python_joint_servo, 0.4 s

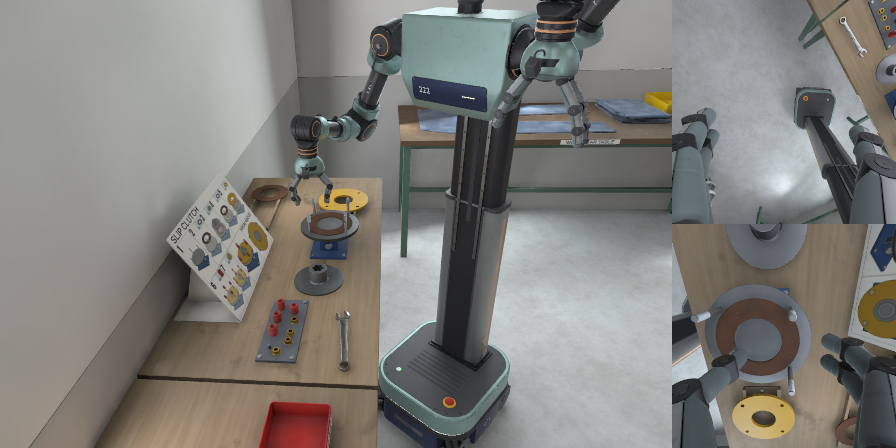R joints -9 27 122 29 -110 63, 363 -316 1039, -1 0 -100, 67 -75 0, 73, tips 0 -46 146, 12 45 147, -12 45 147. L joints -1 146 113 144 -70 103, 417 367 1423, -1 0 -100, 0 -100 0, 126, tips 0 75 145, 12 -74 147, -12 -74 147. Torso joints 931. Base. Camera 1213 678 1699, -60 -63 -50, -70 71 -4
right.servo_j([-0.152, 0.471, 2.128, 0.498, -1.914, 1.100])
right.gripper.move(0.073)
right.move_thumb(0.000, -0.046, 0.146)
right.move_index(0.012, 0.045, 0.147)
right.move_middle(-0.012, 0.045, 0.147)
left.servo_j([-0.023, 2.557, 1.966, 2.515, -1.220, 1.799])
left.gripper.move(0.126)
left.move_thumb(0.000, 0.075, 0.145)
left.move_index(0.012, -0.074, 0.147)
left.move_middle(-0.012, -0.074, 0.147)
torso.move(0.931)
base.move(0.000, 0.000, 0.000)

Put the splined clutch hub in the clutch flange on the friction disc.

right.servo_j([-0.128, 0.445, 2.103, 0.473, -1.929, 1.077])
right.gripper.move(0.074)
left.servo_j([-0.057, 2.570, 1.938, 2.530, -1.211, 1.778])
base.move(-0.033, -0.028, 0.121)
